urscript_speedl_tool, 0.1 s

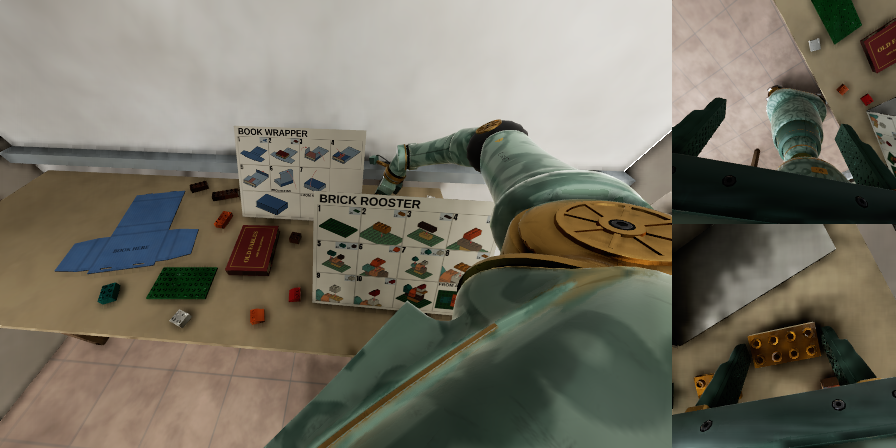R 148 570 622, -32 94 12, 38 1 93, 71. L -414 154 85, 0 100 0, 75 -1 66, 110. Base. Head -41 49. Camera 593, 0 75 66, 100 0 0

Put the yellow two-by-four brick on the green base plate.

speedl(in_tool([-0.002, 0.001, 0.005, 0.00, 0.00, 0.00]), a=5) # right
rq_move(185) # right
speedl(in_tool([0.000, 0.000, 0.000, 0.00, 0.00, 0.00]), a=5) # left
rq_move(0) # left
set_base([0.000, 0.000, 0.00])
set_head([0.00, 0.00])
